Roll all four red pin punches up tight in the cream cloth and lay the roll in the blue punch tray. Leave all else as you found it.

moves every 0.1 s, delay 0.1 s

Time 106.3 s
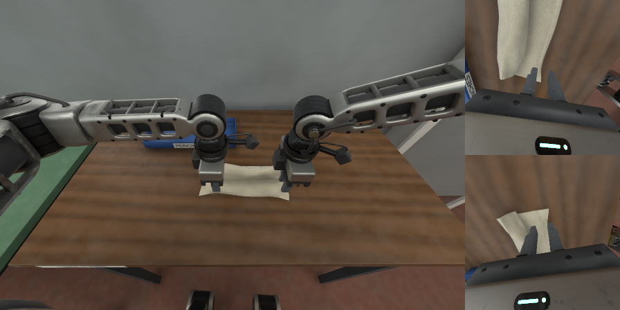C549 R535599309500600500499500400021e597513289 L490599309500600500498500400022e418544302 E503549

hold
hold
R500512499 L500512502
R500523497 L500523504
R500526497 L500526504
R501521498500501500497 L501521503500500500497
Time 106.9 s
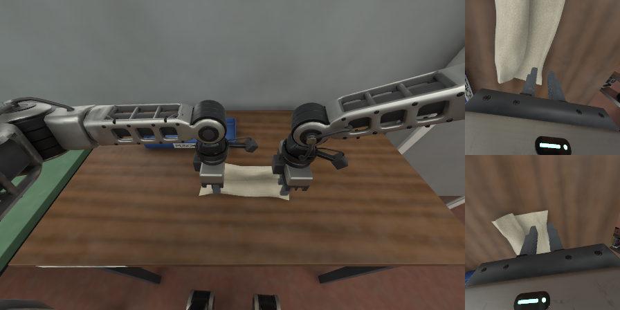C549 R535604308500600500499500400021e596516290 L490604310500600500498500400022e418546301 E503549

R500516499 L501516501
R500511500 L500511501
R500506499 L499506500
L500502500
R500503501 L500502501
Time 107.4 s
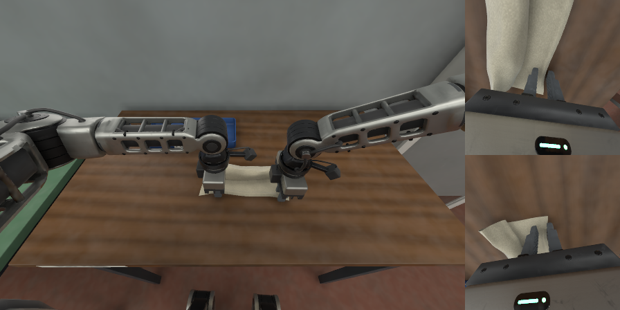C549 R535611308500600500499500400018e595520292 L490611311500600500498500400019e419550301 E503549

R500503502499500500494 L500502502500500500495
R500503503 L500502503
R501503503500500500495 L500502504500500500494
R501503504 L500502505
R501503505500500500503 L500502504500500500504
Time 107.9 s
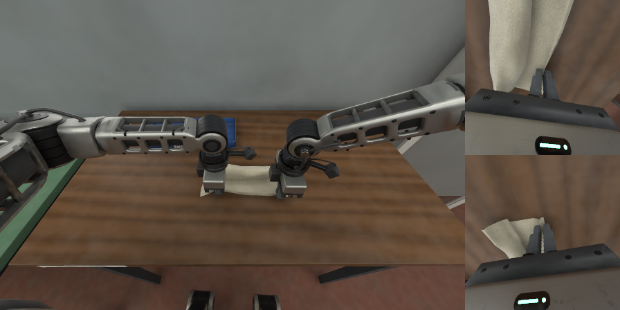C549 R534611309500600500499500400006e595520292 L490611312500600500498500400005e419550301 E503549

hold
hold
R501503501500500500495 L500502502499499500495
hold
hold
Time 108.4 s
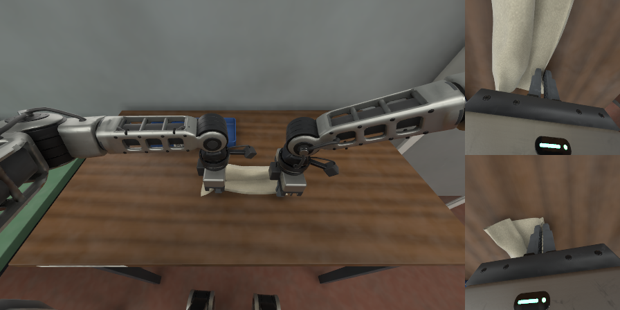C549 R535611310500600500499500400002e594520292 L490611313500600500499500400002e419550301 E503549

L499502500
hold
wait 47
R501493506 L500492504
R501483512 L500483509
R500478520e498487499 L500477516
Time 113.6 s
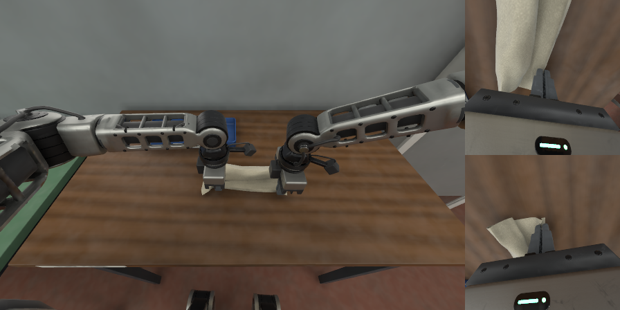C549 R535609311500600500499500400002e595519292 L490609314500600500499500400002e419549301 E503549

R500480525e495489501 L500479521
R500485529 L501485525
R500491529 L501492525
R500497527 L501497524
R500500526 L500499523
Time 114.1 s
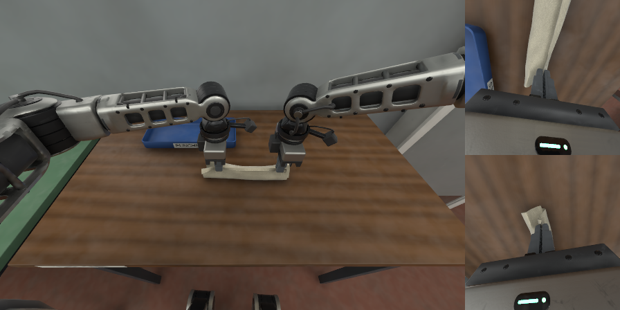C549 R535601325500600500499500400002e592516292 L490601326500600499499499400002e421544303 E503549

R500501526 L500500522501500500500
R500501526 L501501522
R500503524 L501503521
R500505523 L500505520
R500507521 L500507518e508499502
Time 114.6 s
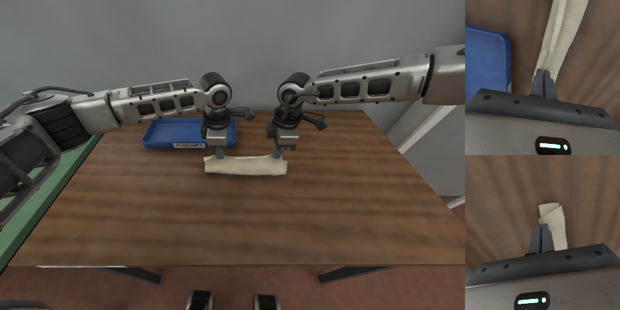C549 R535602338500600500499500400002e587519296 L491601337500600500499500400002e426544305 E503549

R501509519 L500509516e508499502
R500510516 L501510514
R500510514 L500510512
R500506508 L500506507
R500502503500500500510 L500502502500500500510
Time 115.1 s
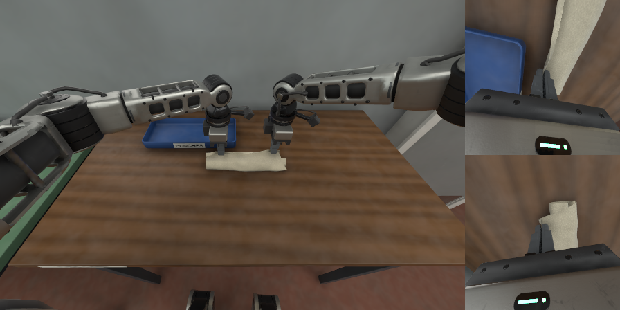C549 R535606347500600499499499400002e581524299 L491606345500600500499500400002e430544305 E503549

R500500500
R500500500 L500500500
hold
R500498500 L500499500
R500489501 L500490501
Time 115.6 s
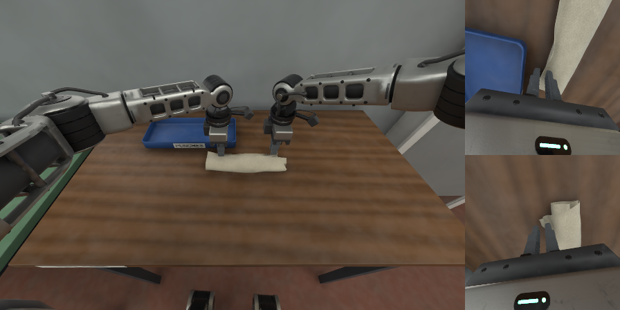C549 R535607347500600499499499400012e581525299 L491606345500600500499500400012e431545305 E503549

R501478499 L499480500
R505476485 L495476489
R509480470500500500540e526479486 L490479477500500500540
R512490467500500500540e525483486 L488488475500500500540
R511498474500500500540 L488497479500500500540
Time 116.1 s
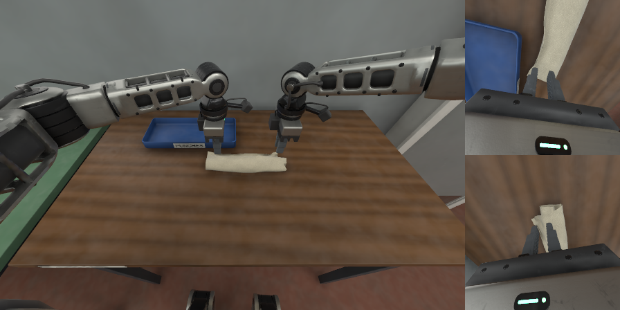C549 R537597340500600500499500400032e587518296 L488597339500600500499500400036e426541305 E503549

R507502486499500500520 L492502488499500500518
R502501495
hold
hold
hold
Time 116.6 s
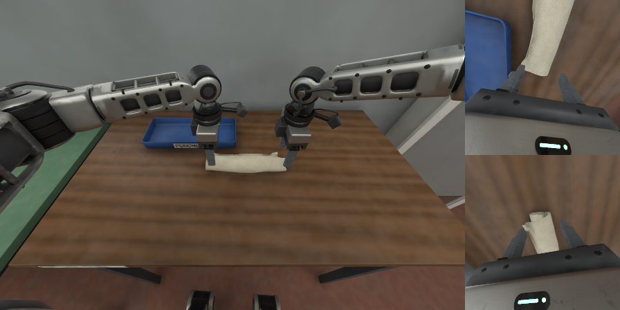C549 R540597334500600499499499400068e592516293 L485597335500600500499500400068e421541303 E503549

hold
R502508500 L499509500
R504517500500500500511 L497517500500500500511
R503522500 L497522500
R501523501 L498523500
R500522500 L500522500
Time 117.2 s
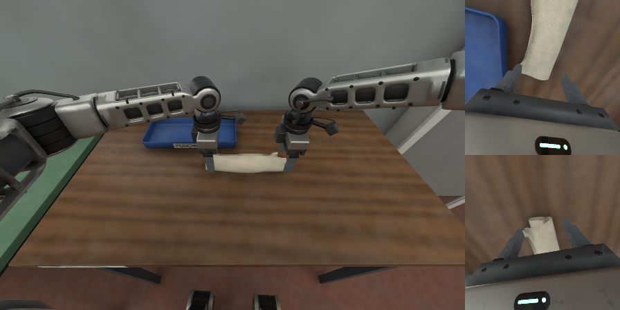C549 R541604334500600499499499400079e592519293 L484604335500600499499499400079e420544303 E503549

R500518500 L500518500
R500510500 L500510501
L500504500
hold
R500500500501500500463 L500500500501500500463
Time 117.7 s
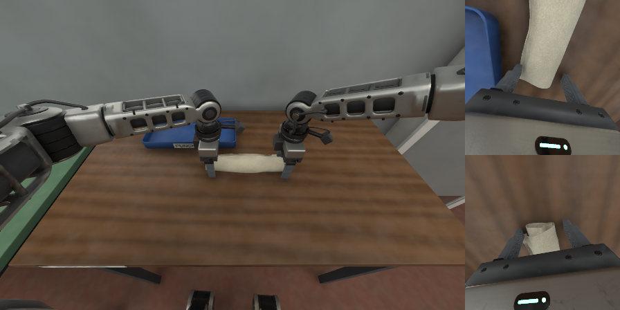C549 R541610334500600499499499400079e591523294 L484610335500600500499500400079e421548302 E503549

hold
hold
hold
hold
hold
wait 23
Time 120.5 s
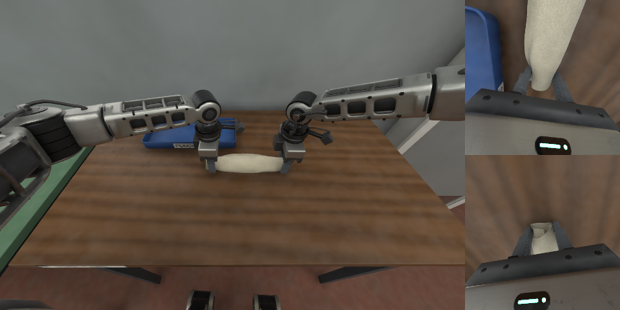C549 R541610334500600500499500400042e591523294 L484610335500600500499500400042e421548302 E503549

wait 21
R500500500500500500490 L500500500500500500490
R500500500500500500490 L500500500500500500490
R500500500500500500490 L500500500500500500490
R500500500500500500490 L500500500500500500490
R500500500500500500490 L500500500500500500490
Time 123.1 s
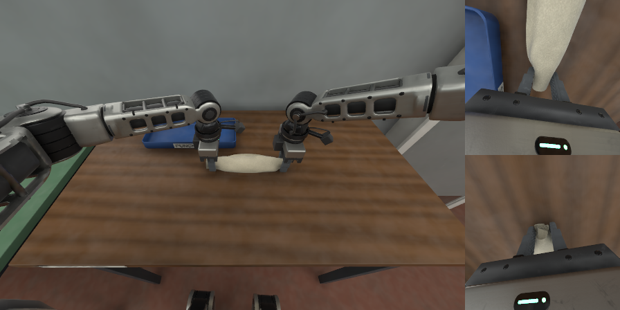C549 R541610334500600500499500400022e591523294 L484610335500600500499500400028e421548302 E503549

R500500500500500500490 L500500500500500500490
R500500500500500500494 L500500500500500500491
R500500500500500500494 L500500500500500500494
hold
hold
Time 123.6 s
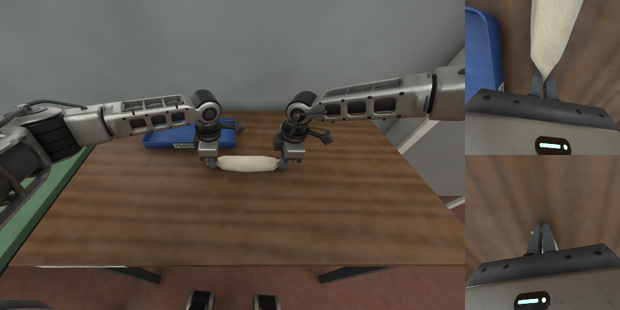C549 R541610334500600500499500400005e591523294 L484610335500600500499500400006e421548302 E503549

hold
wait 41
R500499500 L500500500
R500497500 L500497500
R500494500 L500495500
L500495500
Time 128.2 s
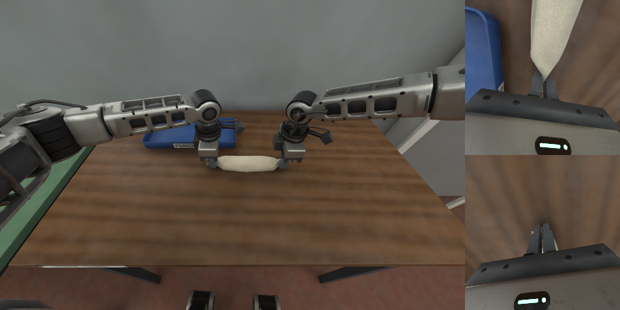C549 R541610334500600500499500400005e591523294 L484610335500600500499500400005e421548302 E503549

hold
hold
hold
R502501500 L498501500
R504501500500500500531 L496502500499500500531
hold
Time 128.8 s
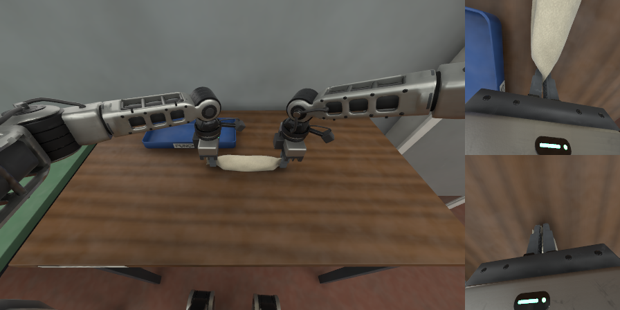C549 R541609334500600500499500400005e592522294 L484609335500600500499500400005e420547302 E503549

hold
R500501500
hold
hold
hold
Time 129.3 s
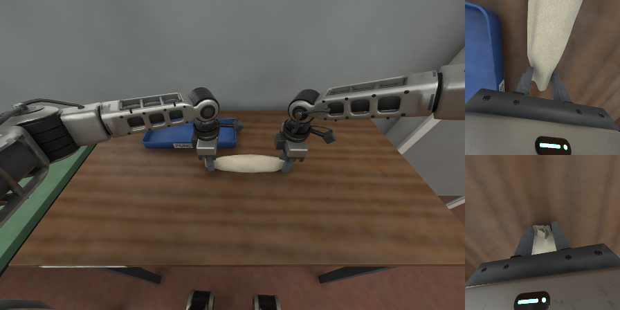C549 R542609334500600500499500400036e592523294 L483609335500600500499500400036e420547302 E503549

R500502500 L500502500
R500504500 L500504500
hold
L500501500
R500500500500500500490 L500500500501500500490
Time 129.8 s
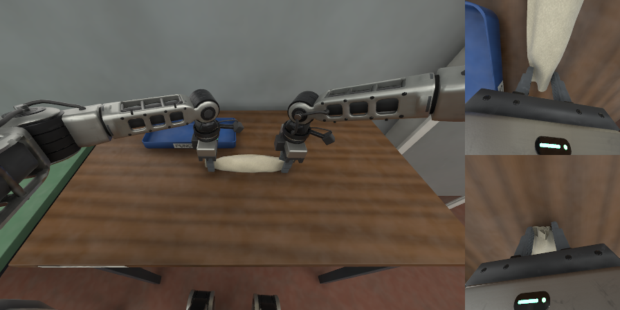C549 R542610334500600500499500400036e592523294 L483610335500600499499499400036e420548302 E503549

R500500500500500500490 L500500500501500500490
R500500500500500500490 L500500500500500500490
R500500500500500500490 L500500500500500500490
R500500500500500500491 L500500500500500500492
R500500500500500500492 L500500500500500500492
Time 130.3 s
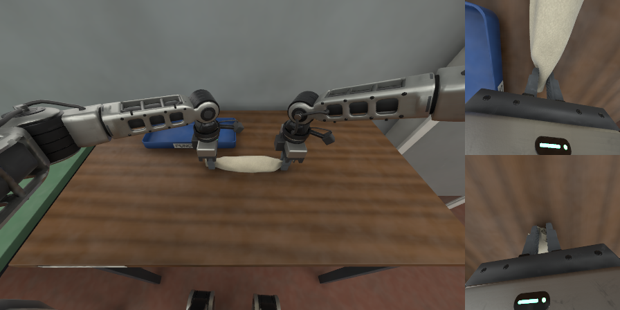C549 R542610334500600500499500400016e592523294 L484610335500600500499500400008e420548302 E503549

R500500500500500500493 L499500500500500500495
hold
R500500500500500500495
hold
hold
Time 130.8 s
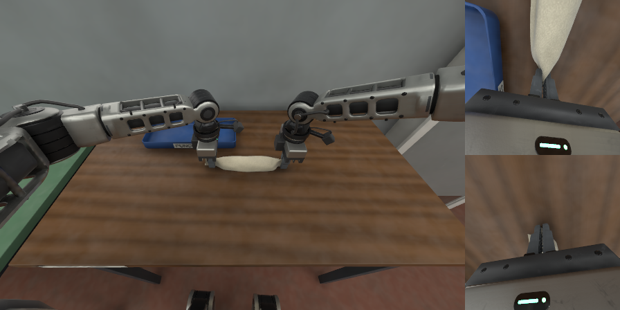C549 R542610334500600500499500400004e592523294 L483610335501600500499500400004e420548302 E503549

R501497500 L500498500
R501494500 L500495500
hold
R500498500
L499499500
hold
R500498500 L500498500
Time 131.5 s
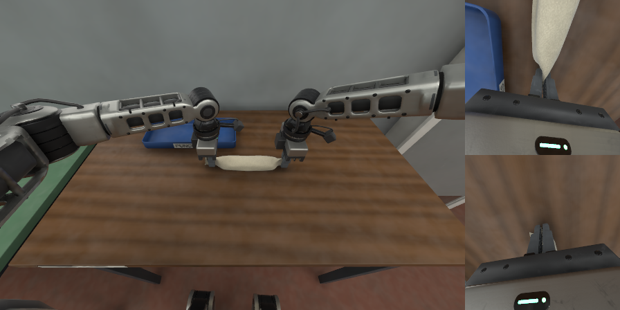C549 R542609334500600500499500400004e592522293 L483609335500600500499500400004e420547302 E503549

R499491500 L501491500e501491503
R497482500 L503482500e502488504
R496476500 L503475500
R497472500 L503472499
R499467500 L502467500
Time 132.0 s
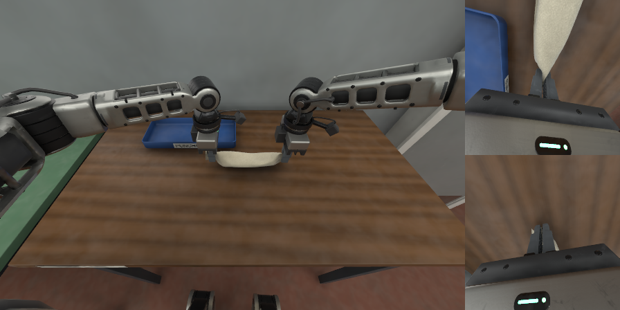C549 R540601334500600500499500400004e593519293 L485601335500600500499500400004e420543303 E503549

R499464500e501479495 L501465500
R500468500e500482496 L500467500
R500475499 L500475500
R500486499 L500486500
hold
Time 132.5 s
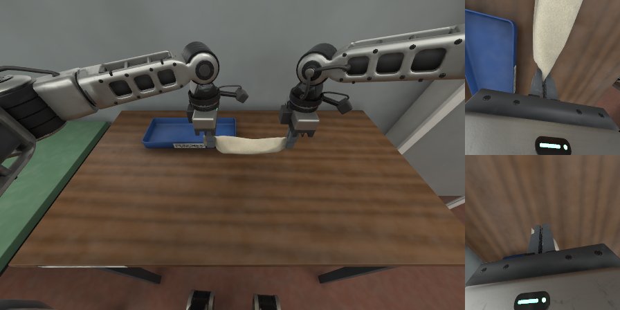C549 R540586334500600500499500400004e594511290 L485586335500600500499500400004e420536304 E503549

hold
hold
hold
hold
hold
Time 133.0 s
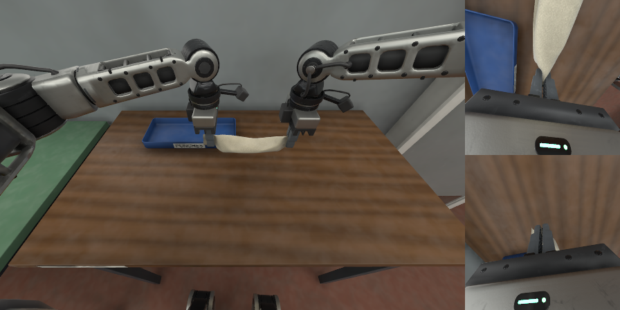C549 R540586334500600500499500400004e594510290 L485586335500600500499500400004e420536304 E503549

hold
R500499500 B501500500
B510500500
L500499500 B524500500
B536500500
R500501503499500500500 B538500500
B528500500
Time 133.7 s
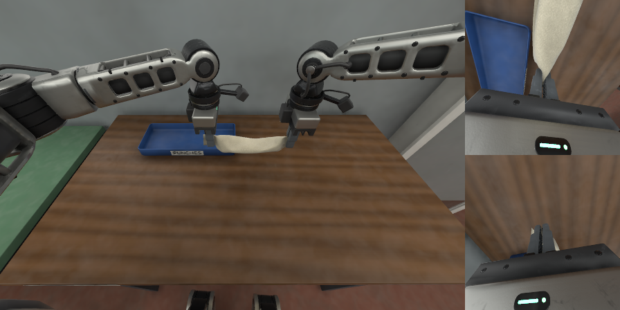C549 R540586334500600500499500400004e594510288 L485586335500600500499500400004e420536301 E503549

R500498498
hold
hold
hold
hold
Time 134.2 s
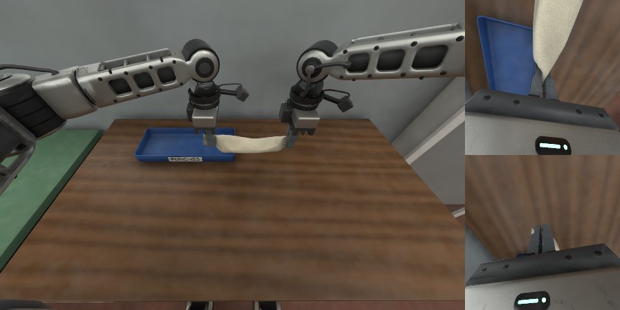C549 R540586334500600500499500400004e594511291 L485585335500600500499500400004e420536304 E503549

hold
hold
hold
hold
hold
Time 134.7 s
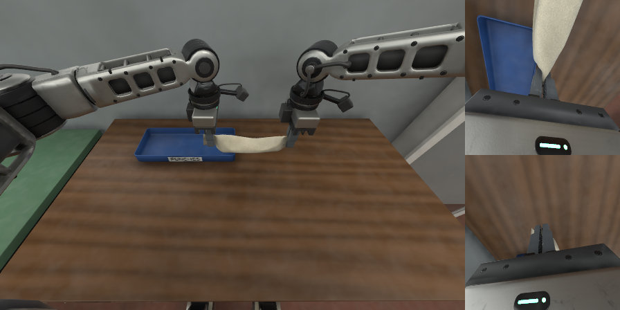C549 R540586334500600500499500400004e594511290 L485586335500600500499500400004e420536304 E503549

R487499504501500501500 L487499504
R473499509502500501500 L473499508
R461499513503499501500 L461500512
R455499515504499502500 L455500514
R453500516505500502500 L453499515500499500500
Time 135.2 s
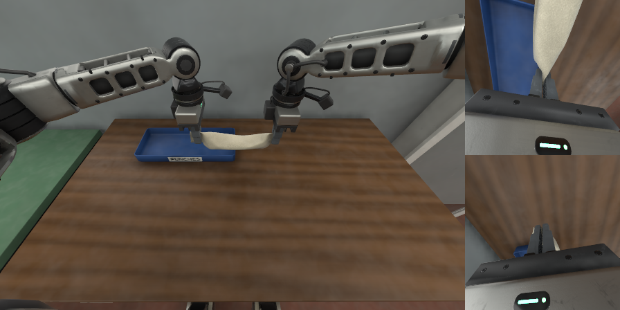C549 R526586339498600503499503400004e583512296 L470586340500600500499500400004e410536300 E503549

R453500516505500502500 L453499515
R453499516505499503500 L452500515
R453499517505499503500 L452500515e480494487
R453499517504500502500 L453499515500499501500
R454501516504500502500 L454500515
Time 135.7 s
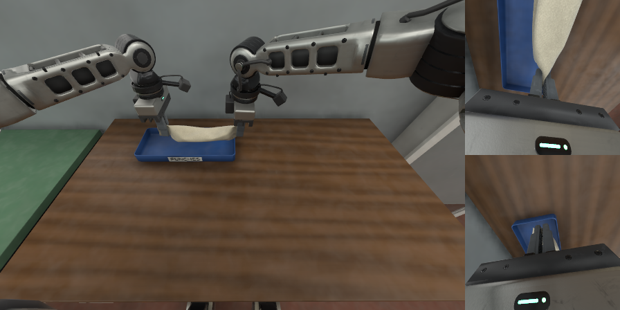C549 R503586347494599510500510400004e566514301 L448586347500600500500500400004e401535294 E503549

R461510514504499502500 L461510513
R470521512504499502500 L471521510
R484529508 L484529507
R495532506 L494531505
R502528509 L500527508
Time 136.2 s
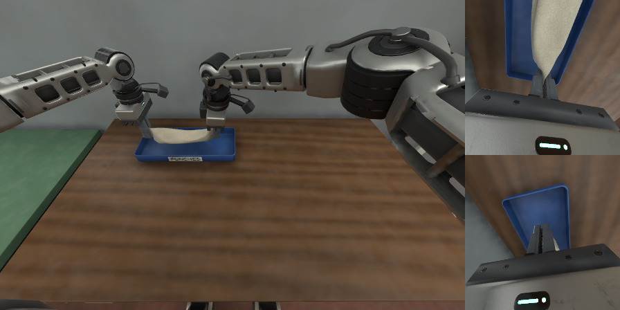C549 R487595353492599514500514401004e548523302 L432596353500600500501500400004e397537290 E503549

R502521513501500500500 L500520512
R502515514 L499515513
R501513512 L499513512
R502511510 L499511510
R501510507501500500532 L499510507501500499532
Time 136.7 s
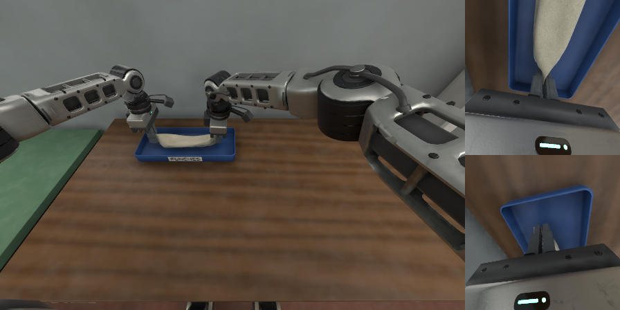C549 R488606359492599515500515401004e541534302 L431606359500600500501500400004e403543294 E503549

R501506504 L499506504
R500503501500500500500
L501500500
hold
hold
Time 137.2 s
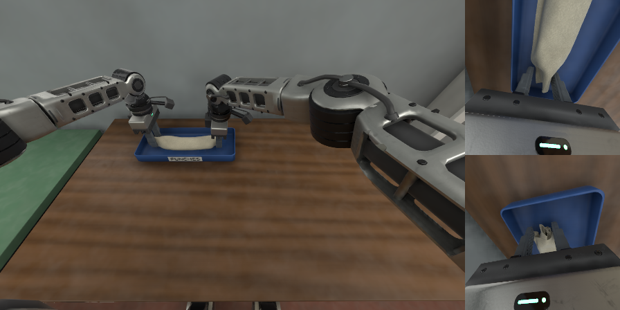C549 R488608360492599515500515401036e540535301 L431608360500600500501500400036e403543294 E503549

hold
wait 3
R501487498 L500487500
R503473496 L500473499
R504462491e519468504 L499461495e491480498
R505460484500500500503 L497459489499500500503
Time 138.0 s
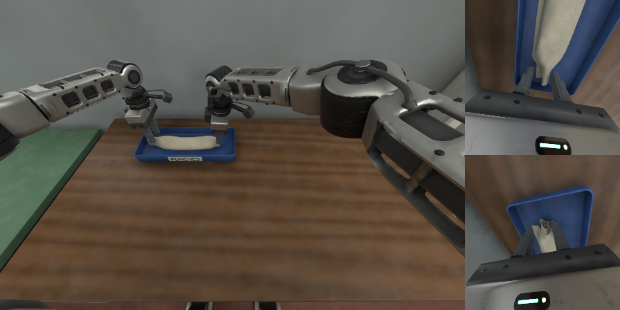C549 R489601359492598516500516401036e543531302 L431601360501600501501501400036e402541294 E503549

R509462472 L492461476
R512466462499500500521 L489467463500500500521
R511472462 L489473463
R508479470 L492479471
R504490484 L496489484
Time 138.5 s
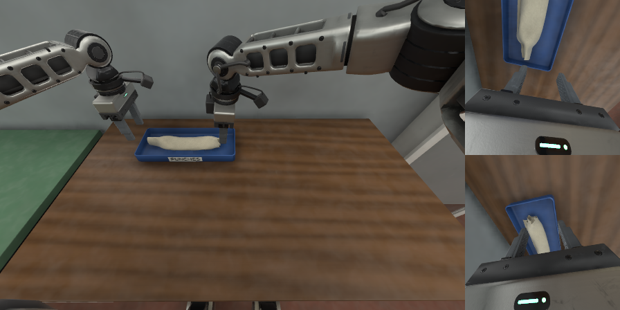C549 R494583344492598516500516401060e559513302 L427583345500600501501501400060e390533285 E503549

R501497495
hold
R500500500500500500500
hold
hold
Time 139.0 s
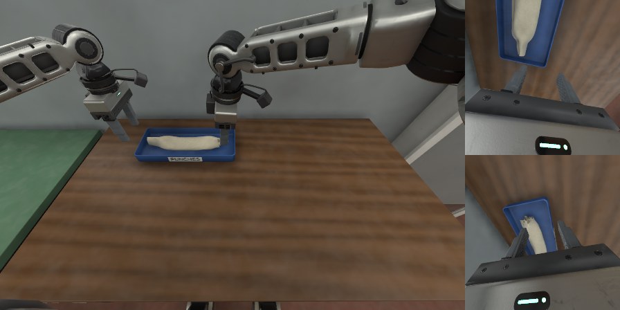C549 R494581341492598515500515401060e561510301 L426581342500600500501500400060e388532282 E503549

hold
hold
hold
hold
hold
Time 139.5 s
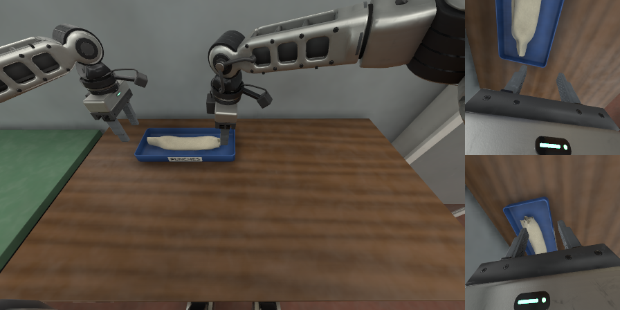C549 R494581341492598515500515401060e561510301 L426581342500600500501500400060e388532282 E503549

hold
hold
hold
hold
hold
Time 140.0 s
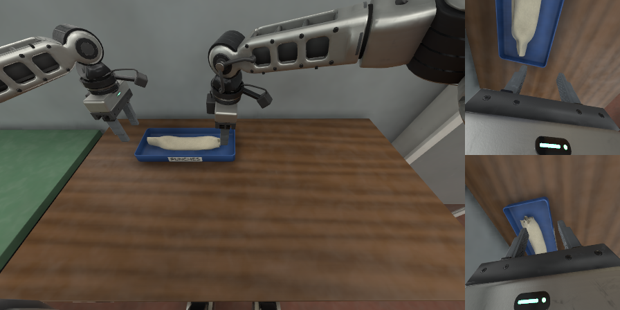C549 R494581341492598515500515401060e561510301 L426581342500600500501500400060e388533282 E503549

done
